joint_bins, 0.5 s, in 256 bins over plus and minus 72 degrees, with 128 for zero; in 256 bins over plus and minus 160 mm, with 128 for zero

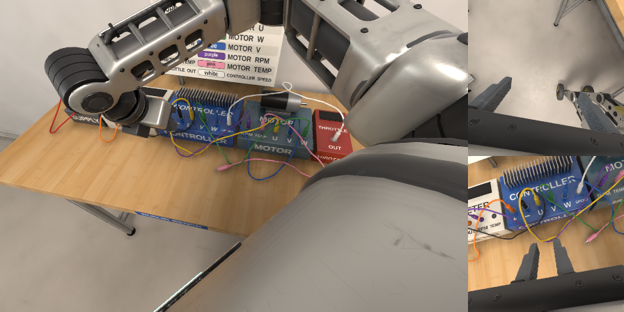R joints 98 20 -105 107 73 -100 138, 445 -114 166, 32 -41 -85, -79 -62 0, 25. L joints -25 65 51 127 82 -111 10, 294 429 215, 20 -3 -98, -15 -99 0, 110. Torso joints 482. Base. Head -38 54. Camera 98 -44 485, 46 -36 -81, -61 -79 0

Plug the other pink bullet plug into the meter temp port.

120 153 137 136 141 139 133 57 128 128 128 128 128 128 128 255 128 128 128 128 128 128
